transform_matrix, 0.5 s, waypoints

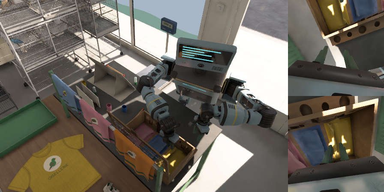R 598 15 118, 4 18 -98, 27 95 19, 21. L 486 136 173, 13 -4 -99, -77 -64 -8, 51. Base. Camera 1262 180 1242, -62 -33 -72, -47 88 0
right matrix: -0.962 0.269 0.042 0.598 0.272 0.945 0.180 0.015 0.008 0.185 -0.983 0.118; gripper: 0.021
left matrix: 0.629 -0.766 0.134 0.486 -0.768 -0.639 -0.042 0.136 0.118 -0.077 -0.990 0.173; gripper: 0.051
base: 0.000 0.000 0.000

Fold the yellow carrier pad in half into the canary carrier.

right matrix: -0.962 0.273 0.013 0.599 0.273 0.959 0.073 0.026 0.007 0.074 -0.997 0.050
left matrix: 0.629 -0.765 0.136 0.486 -0.768 -0.639 -0.042 0.136 0.119 -0.078 -0.990 0.173
